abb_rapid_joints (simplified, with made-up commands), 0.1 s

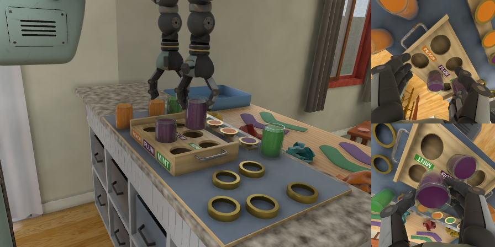R joints 105 20 -111 109 -71 8 54, 464 -66 169, -1 -1 -100, -56 83 0, 61, tips 0 -40 145, 23 31 146, 0 38 146, -23 31 147. L joints 108 24 -116 114 -64 8 -46, 458 85 166, 0 -4 -100, 71 -70 3, 91, tips 0 55 145, 23 -53 147, 0 -54 147, -23 -53 147. Torso joints 842. Camera -21 -736 399, 52 78 -34, 84 -54 4
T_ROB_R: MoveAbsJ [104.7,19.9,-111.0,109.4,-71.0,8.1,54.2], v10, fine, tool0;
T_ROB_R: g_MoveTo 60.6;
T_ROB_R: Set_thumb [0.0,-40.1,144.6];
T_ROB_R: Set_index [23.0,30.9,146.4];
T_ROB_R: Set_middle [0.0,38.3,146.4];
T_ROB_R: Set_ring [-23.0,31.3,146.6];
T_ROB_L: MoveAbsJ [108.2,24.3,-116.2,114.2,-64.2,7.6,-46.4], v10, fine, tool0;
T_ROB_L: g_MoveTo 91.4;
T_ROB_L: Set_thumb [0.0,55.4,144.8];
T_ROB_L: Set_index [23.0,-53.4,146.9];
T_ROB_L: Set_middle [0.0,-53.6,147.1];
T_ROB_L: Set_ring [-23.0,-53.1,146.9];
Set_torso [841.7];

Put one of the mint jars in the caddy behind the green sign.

T_ROB_R: MoveAbsJ [103.0,14.1,-110.8,102.2,-70.3,8.2,55.2], v300, fine, tool0;
T_ROB_R: g_MoveTo 45.7;
T_ROB_R: Set_thumb [0.0,-9.4,136.4];
T_ROB_R: Set_index [23.0,15.0,142.6];
T_ROB_R: Set_middle [0.0,20.5,143.4];
T_ROB_R: Set_ring [-23.0,13.6,142.5];
T_ROB_L: MoveAbsJ [109.2,28.7,-119.5,110.4,-63.7,8.9,-57.4], v400, fine, tool0;
T_ROB_L: g_MoveTo 92.0;
T_ROB_L: Set_thumb [0.0,55.6,144.9];
T_ROB_L: Set_index [23.0,-53.0,146.8];
T_ROB_L: Set_middle [0.0,-54.4,146.9];
T_ROB_L: Set_ring [-23.0,-53.4,146.8];
Set_torso [840.8];
